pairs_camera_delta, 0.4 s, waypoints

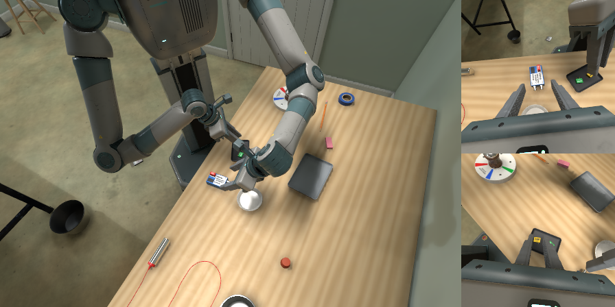R 30 -56 935, 54 37 75, 18 83 -54, 26. L -5 83 834, -45 26 85, 41 -79 46, 69. Camera 819, -9 -53 -84

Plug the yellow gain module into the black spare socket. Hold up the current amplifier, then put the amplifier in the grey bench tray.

R: position x=+16 y=+15 z=+27 rotation rx=+0.0 ry=+0.1 rz=+0.0 | L: position x=-23 y=+15 z=+40 rotation rx=+0.5 ry=+0.2 rz=-0.2
